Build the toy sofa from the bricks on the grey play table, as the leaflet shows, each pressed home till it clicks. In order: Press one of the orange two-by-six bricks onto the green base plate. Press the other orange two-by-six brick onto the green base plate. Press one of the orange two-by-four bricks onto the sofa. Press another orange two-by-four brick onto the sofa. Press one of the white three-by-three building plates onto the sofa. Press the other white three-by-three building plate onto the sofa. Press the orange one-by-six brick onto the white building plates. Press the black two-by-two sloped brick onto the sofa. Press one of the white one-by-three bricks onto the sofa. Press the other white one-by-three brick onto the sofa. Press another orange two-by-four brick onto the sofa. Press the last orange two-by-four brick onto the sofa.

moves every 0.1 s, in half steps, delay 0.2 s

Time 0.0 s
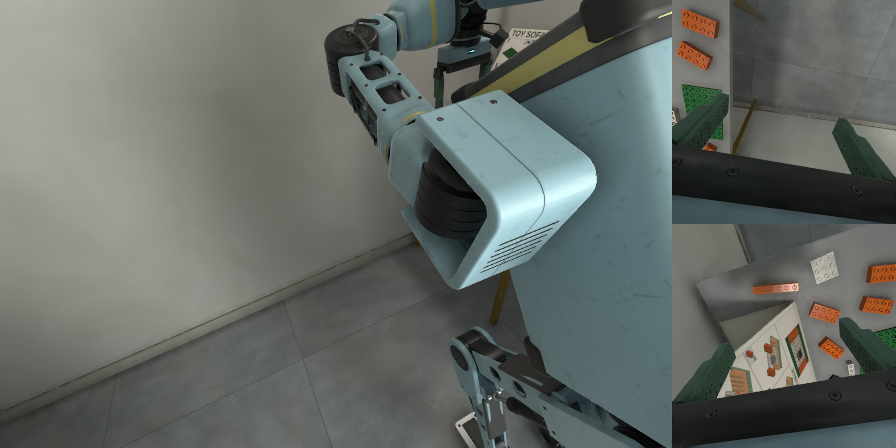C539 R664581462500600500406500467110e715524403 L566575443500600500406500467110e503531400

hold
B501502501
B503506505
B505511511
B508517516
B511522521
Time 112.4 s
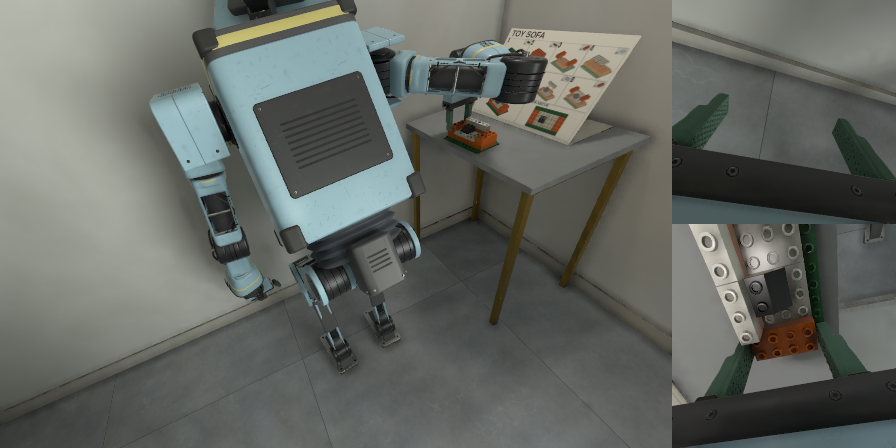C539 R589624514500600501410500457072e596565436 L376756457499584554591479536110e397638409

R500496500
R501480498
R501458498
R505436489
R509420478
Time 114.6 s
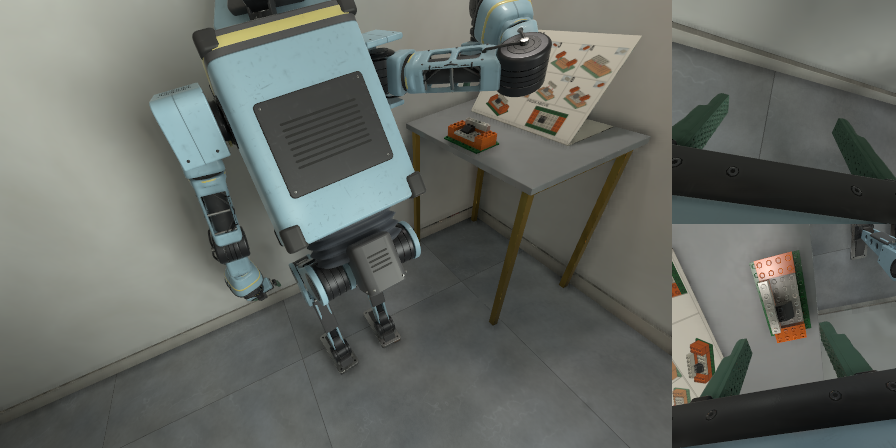C539 R596587499500600500410500457072e591554424 L376756457499584554591479536110e397638409

done
